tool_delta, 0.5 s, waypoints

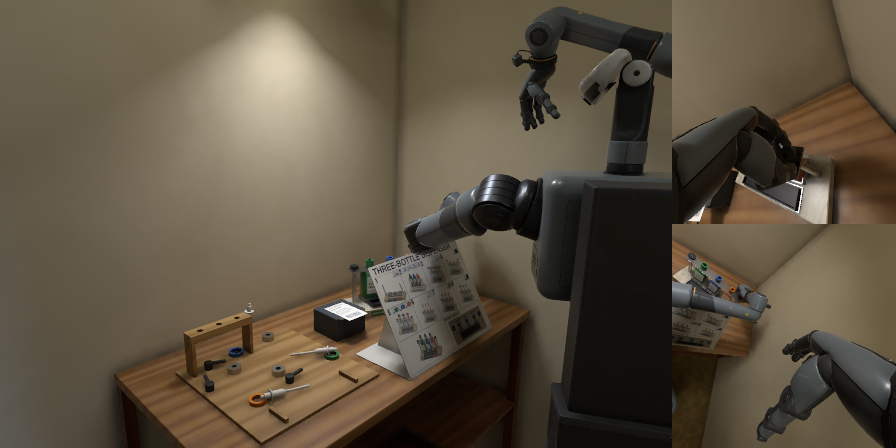R 540 12 1251, 36 92 -18, -11 23 97, 96, tips 17 -13 122, 29 106 123, 6 107 125, -18 107 121. L 312 483 1598, -1 100 0, 88 1 -48, 22, tips 17 -29 123, 25 -68 124, 6 -67 124, -13 -42 57. Base. Camera 653, 0 23 97, 100 1 0

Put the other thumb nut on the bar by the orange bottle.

R500500500t500500500i500500500m500500500r500500500 L500499502500500500485t501489497i499506499m500505498r500501500 B500500500
